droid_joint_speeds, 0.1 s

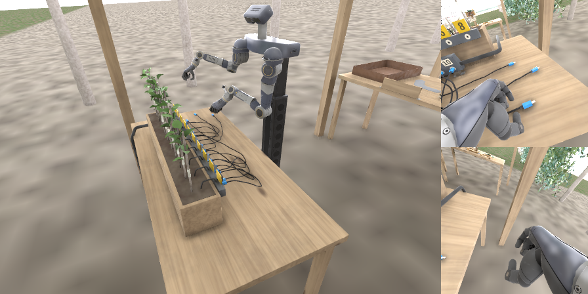R joints 97 63 -64 84 76 -73 1, 423 -544 220, 10 28 -96, 94 -35 0, 16, tips 17 25 106, 17 69 107, 7 44 74, -10 40 66, -21 39 60. L joints -61 12 -9 91 -29 -72 82, 324 -185 47, 2 -39 -92, -100 -5 0, 15, tips 17 -26 106, 17 -68 108, 7 -44 74, -9 -40 66, -21 -39 60. Torso joints 687. Base. Camera 947 1468 854, -31 -78 -55, -92 39 -5

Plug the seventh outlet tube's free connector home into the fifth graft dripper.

[0.01, 0.00, 0.00, 0.02, 0.00, 0.00, 0.01, 0.83, 0.000, 0.000, 0.000, 0.000, 0.000, 0.000, 0.000, 0.000, 0.000, 0.000, 0.000, 0.000, 0.000, 0.000, 0.000, 0.01, 0.19, 0.00, -0.61, -0.04, 0.39, 0.25, 0.84, 0.000, 0.000, 0.000, 0.000, 0.000, 0.000, 0.000, 0.000, 0.000, 0.000, 0.000, 0.000, 0.000, 0.000, 0.000, 0.000, 0.000, 0.000, 0.00]
